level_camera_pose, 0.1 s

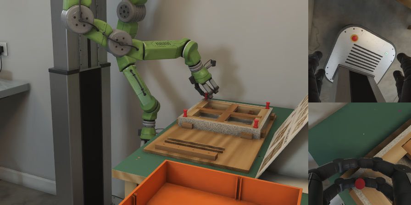R 260 420 1600, 48 85 24, 44 0 -90, 0, tips 18 -9 130, 18 4 130, -18 12 130, -18 -12 130. L -19 737 1617, -4 98 -17, -13 -18 -98, 126, tips 18 74 147, 18 -74 147, -18 -74 147, -18 74 147. Base. Camera 1308, 1 28 96, 100 -2 0
R565605650548585524544500410000t500500500i500500500m500500500r500500500 L495684654496598483487482402126t500500500i500500500m500500500r500500500 B500500500

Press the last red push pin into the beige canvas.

R565608650548585524545500410000t500501499i500498499m500497499r500503499
